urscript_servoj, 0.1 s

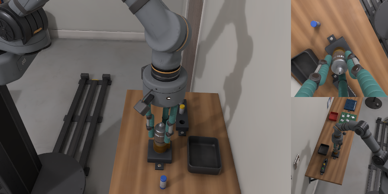R joints 20 1 41 94 -14 53 -135, 584 -197 97, 0 0 -100, -98 -17 0, 37. Torso joints 809. Camera 569 -668 637, -4 75 -66, 100 6 0
servoj([0.3428, 0.0258, 0.7097, 1.6397, -0.2428, 0.9311, -2.3632])
rq_move(182)
set_torso([0.809])

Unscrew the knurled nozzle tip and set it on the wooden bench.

servoj([0.3416, 0.0275, 0.7068, 1.6398, -0.2436, 0.9341, -2.3559])
rq_move(151)
